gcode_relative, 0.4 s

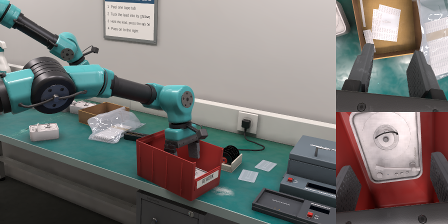R 862 -308 832, 4 -17 -98, -98 -21 0, 91. L 838 334 945, 50 2 -87, 4 -100 0, 45. Camera 203 -1134 1324, 56 77 -31, 82 -57 3

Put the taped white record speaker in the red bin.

T1 G91 G1 X-0.2 Y1.6 Z76.1
